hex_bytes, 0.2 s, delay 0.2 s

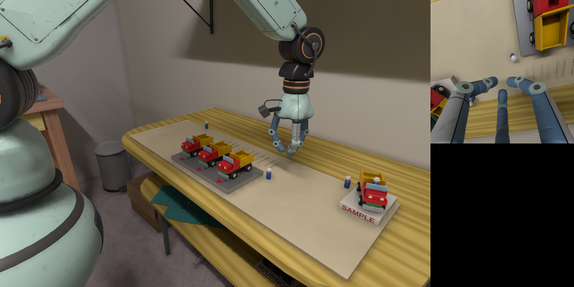R 187 279 581, 0 100 0, 5 0 100, 18, tips 0 -17 146, 15 9 147, -14 9 146. Base. Camera 384, -1 41 91, 100 2 0

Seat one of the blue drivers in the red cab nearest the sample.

54B7D184D8127F5959DC280080F8007FA7F37FD8047EF7FF800800800
